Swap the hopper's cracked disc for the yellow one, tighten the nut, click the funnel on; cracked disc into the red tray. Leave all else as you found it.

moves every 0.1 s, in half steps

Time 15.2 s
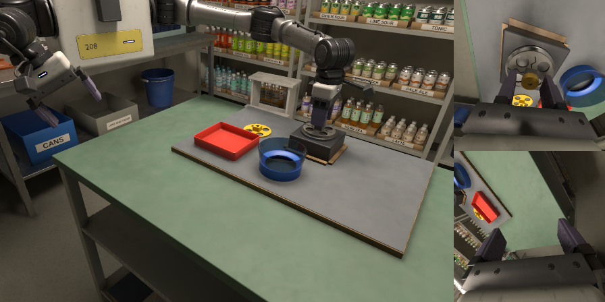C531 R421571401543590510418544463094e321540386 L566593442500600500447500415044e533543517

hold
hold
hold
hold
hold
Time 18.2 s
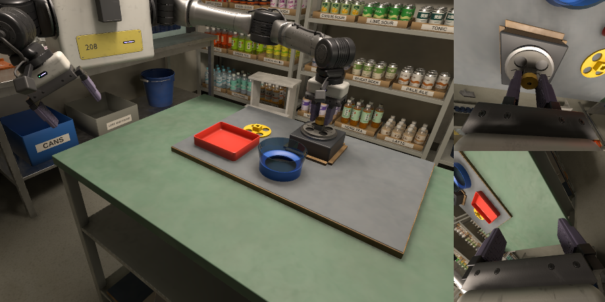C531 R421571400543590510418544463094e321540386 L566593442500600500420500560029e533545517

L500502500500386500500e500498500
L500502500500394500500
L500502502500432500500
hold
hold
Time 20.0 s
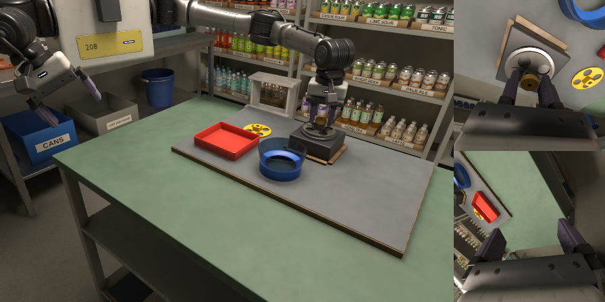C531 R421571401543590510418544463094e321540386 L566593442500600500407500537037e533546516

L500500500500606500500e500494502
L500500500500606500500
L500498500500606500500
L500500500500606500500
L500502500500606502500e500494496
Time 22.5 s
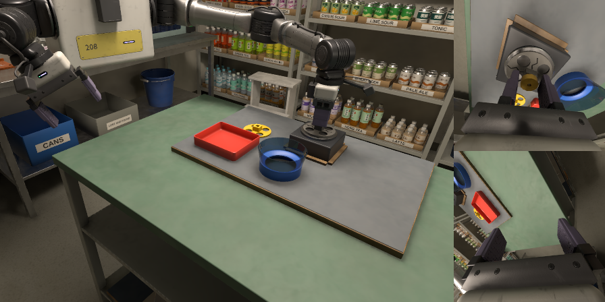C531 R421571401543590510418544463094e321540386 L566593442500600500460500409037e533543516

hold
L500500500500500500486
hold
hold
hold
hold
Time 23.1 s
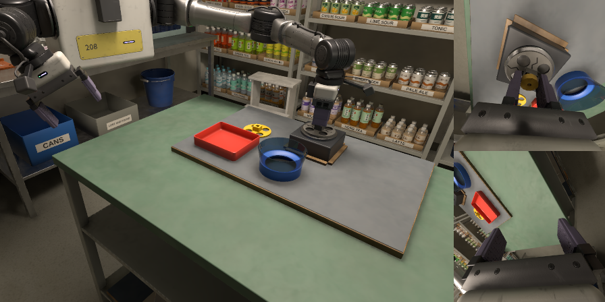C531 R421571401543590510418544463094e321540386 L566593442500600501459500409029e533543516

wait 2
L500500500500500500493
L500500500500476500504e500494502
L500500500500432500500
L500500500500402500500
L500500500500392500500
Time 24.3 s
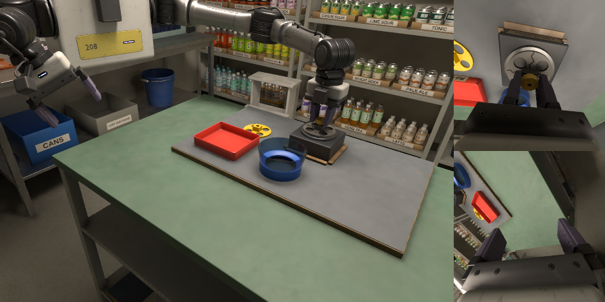C531 R421571401543590510418544463094e321540386 L566593442500600500584500445029e533543516

L500500500500390500500
L500500500502390500500
L500500500502390500500e498498500
L500500500500390500500
L500500500500390500500
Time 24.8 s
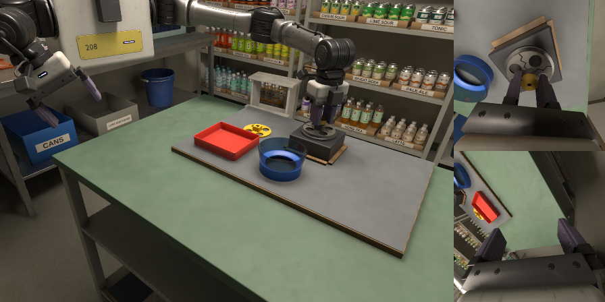C531 R421571401543590510418544463094e321540386 L566593442500600500591500541029e533544516

L500500500500390500500
L500500500500392500500e500496502
L500500500500392500500
L500500500500390500500
L500500500500390500500
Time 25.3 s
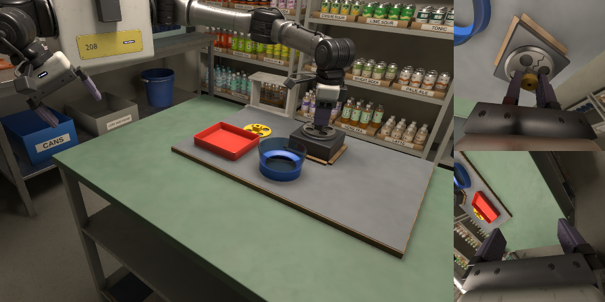C531 R421571401543590510418544463094e321540386 L566593442500600500516500599029e533544516

L500500500502390500500
L500500500502390500500e500496496
L500500500500390500500
L500502500500390500500
L500502500502390500500
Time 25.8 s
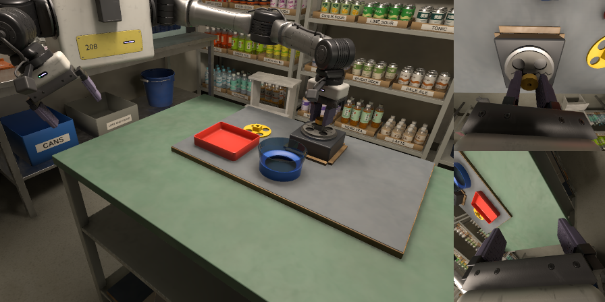C531 R421571401543590510418544463094e321540386 L566593442500600500425500567029e533545516

L500502500502390500500
L500502500500390500500e502500496
L500502498500414500500
L500502500500456500500
hold
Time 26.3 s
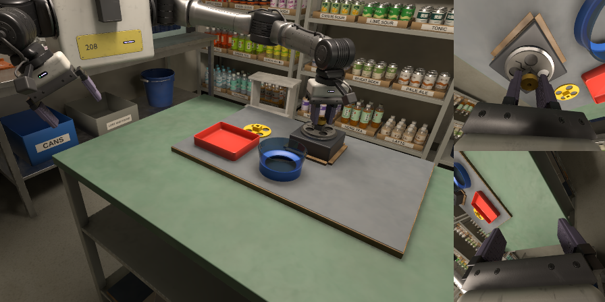C531 R421571401543590510418544463094e321540386 L566593442500600500400500494029e533545516

L500502500500498500500
hold
hold
L500502498500502500510
L500502498500502500508
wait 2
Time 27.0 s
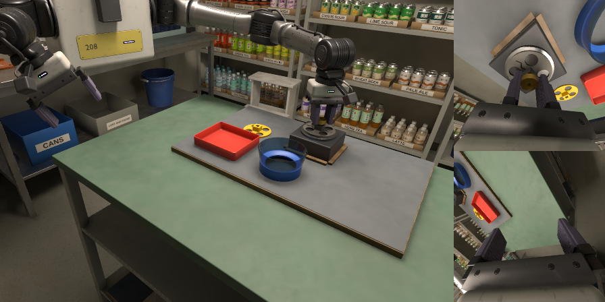C531 R421571401543590510418544463094e321540386 L566593442500600500400500493032e533545516

hold
hold
L500498502500524500500
L500498500500566500500
L500500500500598500500
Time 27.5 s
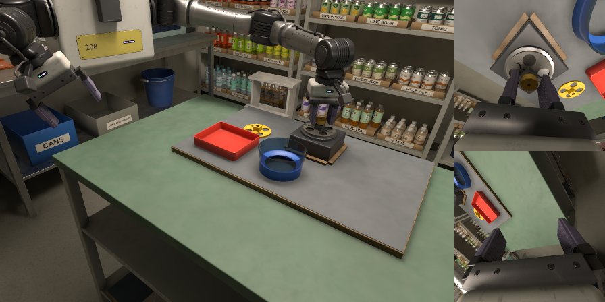C531 R421571401543590510418544463094e321540386 L566593442500600500401500514037e533545516

L500500500500608500500
L500500500500610500500e502492498
L500500500500610502500
L500500500500610502500
L500500500498610500500
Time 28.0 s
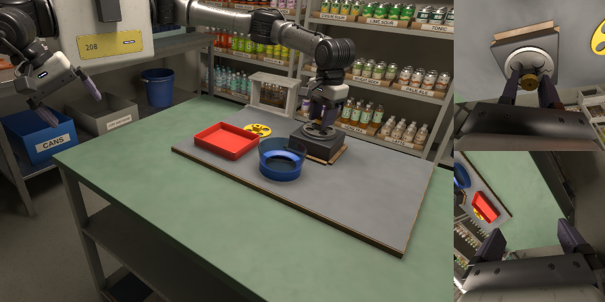C531 R421571401543590510418544463094e321540386 L566593442500600501458499591037e533545516

L500500500498610500500e502494500
L500500502500610500500
L500500500500610500500
L500502500500608500500
L500500500500610500500
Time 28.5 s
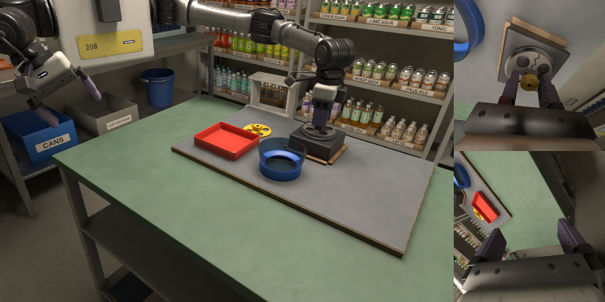C531 R421571401543590510418544463094e321540386 L566593442500600500545500589037e533544516

L500500500500610500500e500496500
L500500500500610500500
L500500500500610500500
L500500500500610500500e500492502
L500500500500610500500
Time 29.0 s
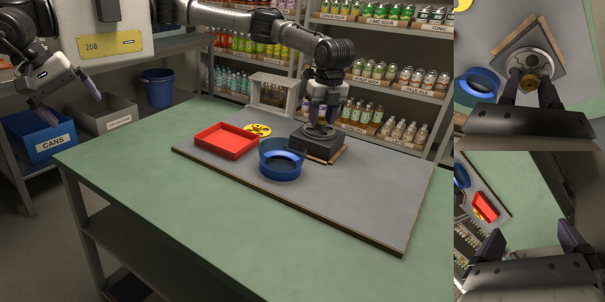C531 R421571401543590510418544463094e321540386 L566594442500600500600500500037e533544516

L502498500500610500500
L500500500500610502500
L500500500500610500500
L500500500498608500500e502498500
L500500500498608500500
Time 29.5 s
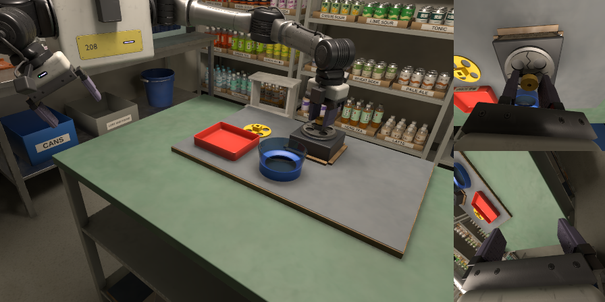C531 R421571401543590510418544463094e321540386 L566593442500600500554500416037e533543516

L500500500500610500500
L500500500500610500500e500492500
L500500500500610500500
L500498500500586500500
L500502500500544500500
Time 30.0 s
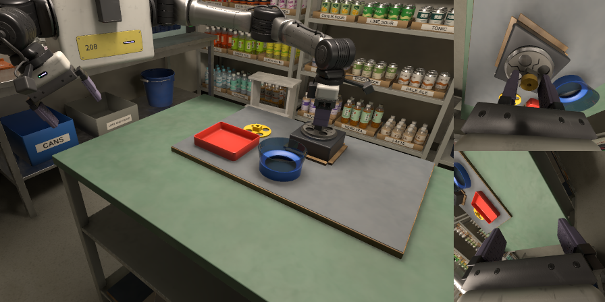C531 R421571401543590510418544463094e321540386 L566593442500600500464500407037e533542516

hold
L500500500
L500498500500498500485
hold
hold
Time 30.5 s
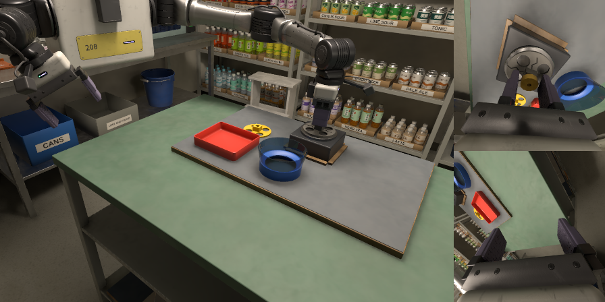C531 R421571401543590510418544463094e321540386 L566593442500600500459500409037e533543516

hold
hold
hold
hold
hold
L500500500500476500500
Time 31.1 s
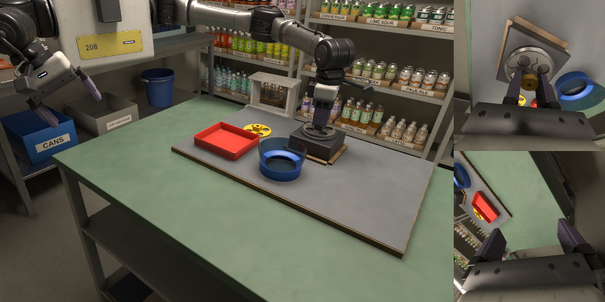C531 R421571401543590510418544463094e321540386 L566593442500600500460500409028e533543516

L500500500500434500500
L500500500500402500500
L500500500500392500500e500500500
L500500500500392500500
L500500500500390500500
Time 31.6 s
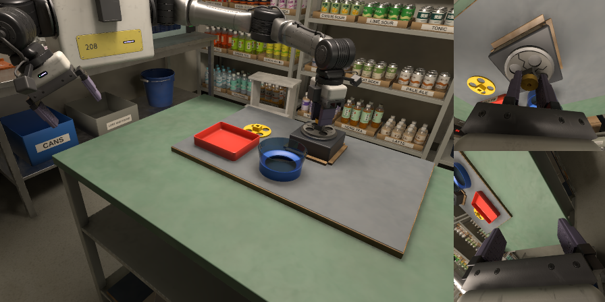C531 R421571401543590510418544463094e321540386 L566593442500600500538500407028e533543516

L500502500500390500500e502500496
L500502500500390500500
L500502500502390500500
L500502500502390500500
L500502500500390500500e502498496
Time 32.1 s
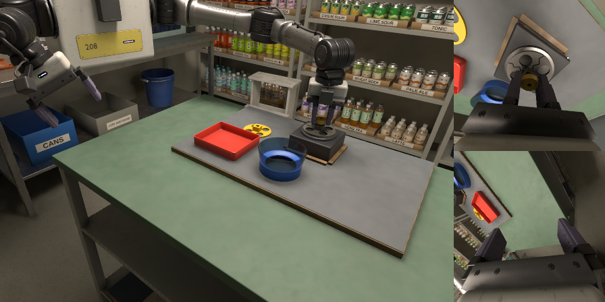C531 R421571401543590510418544463094e321540386 L566593442500600500598500482028e533544516

L500502500500390500500
L500502500500390500500
L500502500500390500500
L500502500500390500500
L500502500500390500500e502498496
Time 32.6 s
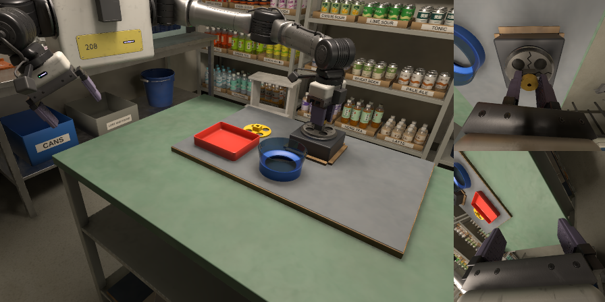C531 R421571401543590510418544463094e321540386 L566593442500600500575500566028e533544516

L500502500500392500500
L500502500500390500500
L500502500500390500500
L500502500502390500500e498500500
L500502500502390500500
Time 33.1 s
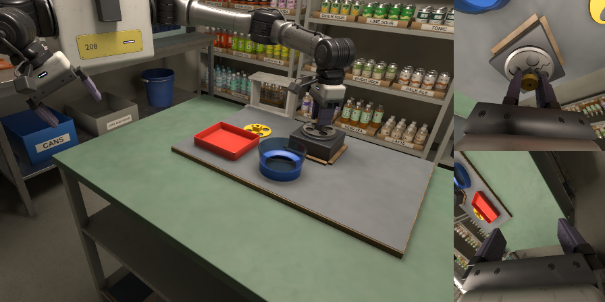C531 R421571401543590510418544463094e321540386 L566593442500600500476500597028e533544516

L500502500500390500500
L500502500500390500500
L500502500502390500500e498500500
L500502500500390500500
L500502500500390500500
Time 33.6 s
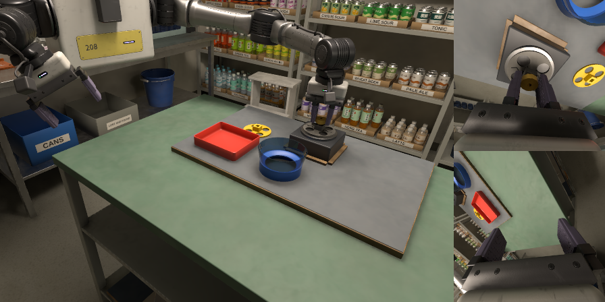C531 R421571401543590510418544463094e321540386 L566593442500600500405500532028e533545517

L500502500500414500500
L500502500500456500500
hold
hold
L500502500500502500510
L500502500500502500509
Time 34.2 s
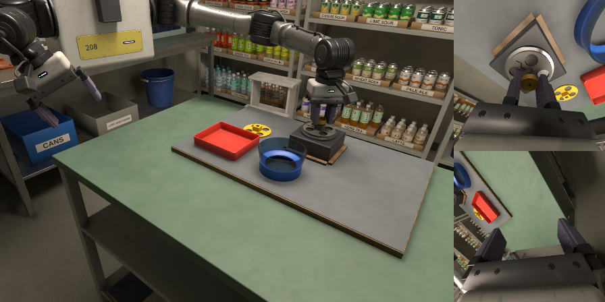C531 R421571401543590510418544463094e321540386 L566593442500600500400500493028e533546517

hold
hold
hold
hold
L500500500500502500500
L500498500500516500500
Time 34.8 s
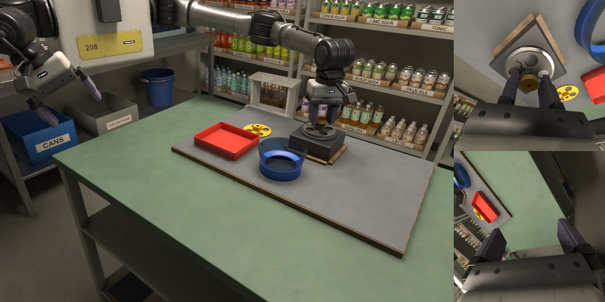C531 R421571401543590510418544463094e321540386 L566593442500600500400500494037e533546517

L500496500500536500500
L500498498500566500500e500490498
L500500498500592500500
L500498500500604500500
L500500500500606500500
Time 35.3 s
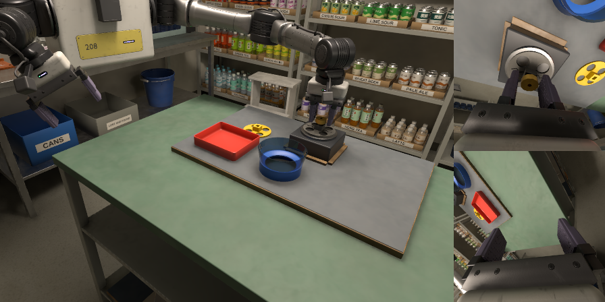C531 R421571401543590510418544463094e321540386 L566593442500600500416500554037e533545516

L500500500500608500500
L500500500500606500500e502492498
L500500500500606500500
L500500500500606500500
L500500500500606502500
